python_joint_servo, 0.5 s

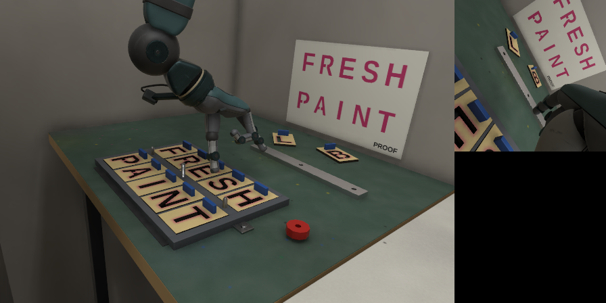R joints 64 81 117 -67 -26, 244 -373 60, -13 -33 -94, 72 -68 14, 71, tips 15 -11 123, 15 106 123, 6 43 74. Torso joints 914. Base. Camera -320 -415 285, 93 11 -36, 14 -99 5
arm.servo_j([1.110, 1.415, 2.044, -1.162, -0.449])
arm.gripper.move(0.071)
arm.move_thumb(0.015, -0.011, 0.123)
arm.move_index(0.015, 0.106, 0.123)
arm.move_middle(0.006, 0.043, 0.074)
torso.move(0.914)
base.move(0.000, 0.000, 0.000)

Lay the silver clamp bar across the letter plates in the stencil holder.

arm.servo_j([1.103, 1.397, 1.973, -1.049, -0.433])
arm.gripper.move(0.044)
arm.move_thumb(0.015, 0.006, 0.120)
arm.move_index(0.015, 0.086, 0.119)
